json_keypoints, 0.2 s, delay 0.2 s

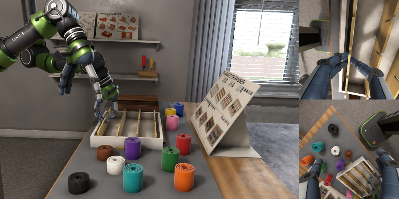R 416 -247 243, 0 0 -100, -82 58 0, 126, tips 0 -75 146, 12 74 147, -12 74 147. L 436 39 70, -11 1 -99, 99 0 -11, 0, tips 0 9 145, 12 -7 146, -12 -7 147. Base. Camera 607 -985 415, 1 97 -24, 100 0 4
{"right": {"points": [416.2, -246.5, 363.0, 476.0, -288.6, 243.0, 356.5, -204.5, 242.9], "thumb": [0.0, -74.9, 145.6], "index": [11.5, 73.7, 146.7], "middle": [-11.5, 73.7, 146.7]}, "left": {"points": [449.8, 38.2, 189.7, 446.1, 39.2, 69.3, 426.3, 39.3, 71.6], "thumb": [0.0, 8.5, 144.5], "index": [11.5, -7.5, 146.2], "middle": [-11.5, -7.4, 146.5]}, "base": [0.0, 0.0, 0.000]}

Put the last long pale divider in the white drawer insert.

{"right": {"index": [11.5, 73.6, 146.8], "middle": [-11.5, 73.6, 146.8]}, "left": {"points": [449.4, 39.4, 184.2, 445.8, 39.5, 63.9, 426.0, 39.6, 66.1], "thumb": [0.0, 9.7, 144.7], "index": [11.5, -8.5, 146.2], "middle": [-11.5, -8.4, 146.5]}, "base": [0.1, 0.0, 0.000]}
